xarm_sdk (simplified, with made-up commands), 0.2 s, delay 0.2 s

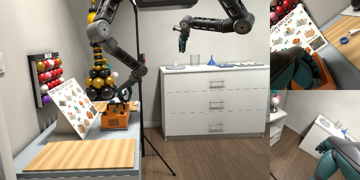R 370 -139 394, 0 0 -100, 100 -1 0, 96, tips 15 -12 123, 21 106 124, 4 106 125, -13 107 122. L 71 265 120, -1 1 -100, 2 -100 -1, 17, tips 15 -28 124, 24 -57 125, 6 -61 125, -10 -43 56. Base. Camera -1239 100 476, 97 7 -22, 6 -100 -6
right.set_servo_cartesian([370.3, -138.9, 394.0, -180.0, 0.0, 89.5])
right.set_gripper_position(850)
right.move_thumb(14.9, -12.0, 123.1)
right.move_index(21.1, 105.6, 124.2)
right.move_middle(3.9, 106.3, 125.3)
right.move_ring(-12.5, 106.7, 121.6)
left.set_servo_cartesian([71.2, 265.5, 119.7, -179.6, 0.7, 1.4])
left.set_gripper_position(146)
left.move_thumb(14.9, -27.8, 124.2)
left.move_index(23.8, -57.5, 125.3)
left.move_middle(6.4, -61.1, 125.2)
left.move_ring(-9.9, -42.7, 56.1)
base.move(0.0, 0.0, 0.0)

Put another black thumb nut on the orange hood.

right.set_servo_cartesian([370.3, -139.0, 394.0, -180.0, 0.0, 89.5])
left.set_servo_cartesian([71.3, 265.3, 109.6, -179.6, 0.7, 1.3])
left.set_gripper_position(11)
left.move_thumb(15.9, -35.9, 122.3)
left.move_index(22.8, -53.3, 124.3)
left.move_middle(6.3, -57.8, 123.9)
left.move_ring(-9.9, -42.4, 56.4)
base.move(-0.2, 0.0, 0.0)
